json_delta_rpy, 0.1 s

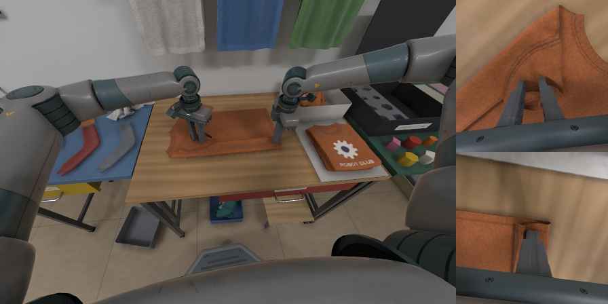R 551 -290 24, 0 0 -100, -100 6 0, 0. L 612 34 24, 0 0 -100, 57 82 0, 25. Base. Camera 130 -14 537, 60 -10 -79, -17 -99 0

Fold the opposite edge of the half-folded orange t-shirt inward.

{"right": {"position": {"x": 5.5, "y": 0.0, "z": -0.2}}, "left": {"position": {"x": 8.2, "y": -0.7, "z": -0.3}}}
